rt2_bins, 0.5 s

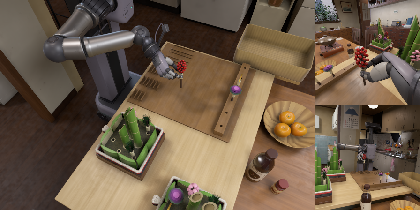R 517 -281 190, 72 33 -61, 42 -91 1, 2, tips 13 29 104, 13 48 105, 5 38 53, -9 35 47. Base. Camera 733 -823 851, -29 48 -83, 89 46 -4

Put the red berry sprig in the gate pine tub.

0 71 49 140 128 130 128 255 128 128 128 128 128 128 128 128 128 128 128 128 128 128 128
